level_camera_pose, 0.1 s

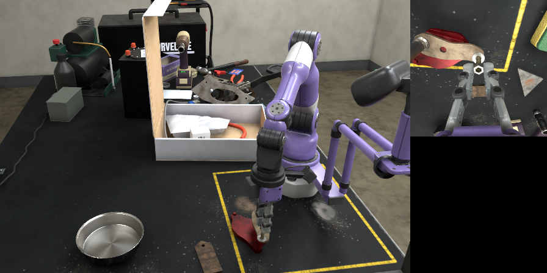R 126 569 653, 0 100 0, 26 0 -96, 13. Camera 658, 0 48 88, 100 0 0
R531642413500600500526500404013

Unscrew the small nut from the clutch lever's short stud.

R531642413500600500529500404028
